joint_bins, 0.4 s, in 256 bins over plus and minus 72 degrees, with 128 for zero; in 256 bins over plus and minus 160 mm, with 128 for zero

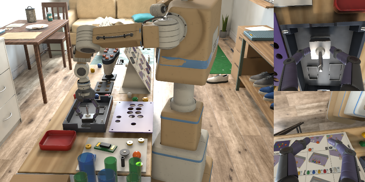R joints 113 68 -129 138 -71 -8 59, 239 -372 162, 0 0 -100, -13 99 0, 46, tips 0 -32 146, 0 31 147. L joints 87 13 -124 72 -59 9 -10, 418 209 56, -6 3 -100, 95 31 -4, 47, tips 0 34 145, 0 -29 146. Torso joints 587. Base. Camera -229 1249 749, 32 -85 -43, -94 -35 -2

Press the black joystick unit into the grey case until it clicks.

128 128 128 128 128 128 128 93 128 128 128 128 128 128 126 126 127 123 128 129 127 65 128 128 128 128 128 128 128 128 128 128
